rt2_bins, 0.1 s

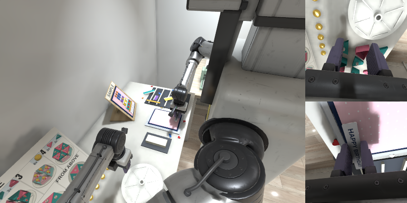R 248 -279 49, 0 -1 -100, 100 1 0, 19. L 354 193 184, 0 0 -100, -100 -6 0, 44. Base. Camera 111 383 763, 32 -67 -67, -92 -40 -4

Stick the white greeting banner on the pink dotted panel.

0 127 133 127 128 128 130 255 128 128 128 128 128 128 135 128 128 128
